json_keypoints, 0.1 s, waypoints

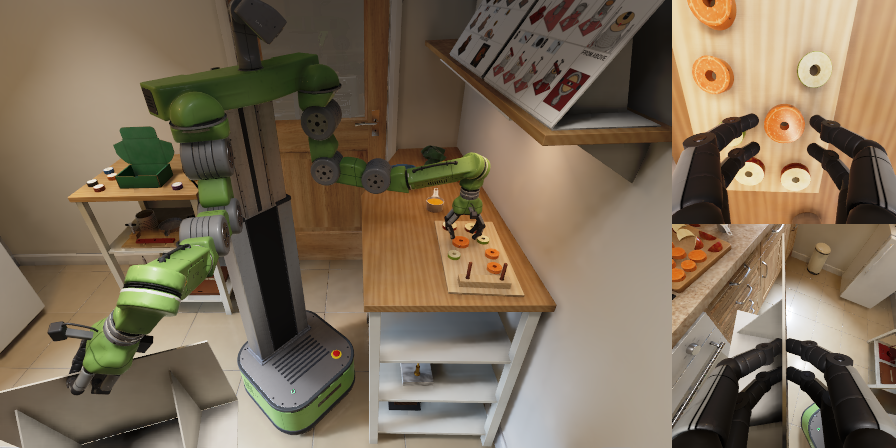R 362 -624 1123, -44 -53 -72, -87 45 20, 0, tips 19 -6 145, 18 8 145, -18 8 145, -18 -6 145. L 487 461 918, 0 0 -100, -76 -64 0, 56, tips 19 36 146, 18 -36 146, -18 -36 146, -18 36 146. Base. Camera 947 -553 1662, -62 56 -55, 70 72 -5
{"right": {"points": [415.6, -560.9, 1210.4, 371.1, -628.8, 1121.4, 353.8, -619.7, 1125.4], "thumb": [18.9, -5.6, 145.4], "index": [18.4, 7.5, 145.4], "middle": [-18.4, 7.7, 145.4], "ring": [-18.4, -5.5, 145.5]}, "left": {"points": [486.6, 461.1, 1038.1, 457.5, 436.5, 918.1, 515.7, 485.6, 918.1], "thumb": [18.7, 35.8, 146.3], "index": [18.4, -36.3, 146.2], "middle": [-18.4, -36.4, 146.3], "ring": [-18.4, 36.4, 146.3]}, "base": [0.0, 0.0, 0.000]}

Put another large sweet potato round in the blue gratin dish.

{"right": {"points": [415.4, -560.6, 1211.3, 371.2, -628.4, 1122.1, 353.8, -619.4, 1126.2], "thumb": [19.3, 7.1, 138.7], "index": [17.4, -16.6, 131.3], "middle": [-19.4, -16.0, 130.8], "ring": [-19.4, 11.7, 136.7]}, "left": {"points": [486.5, 461.5, 1038.1, 457.9, 436.3, 918.1, 515.2, 486.2, 918.0], "thumb": [18.7, 36.0, 146.3], "index": [18.4, -36.0, 146.2], "ring": [-18.4, 37.8, 146.4]}, "base": [0.2, -0.3, 0.000]}
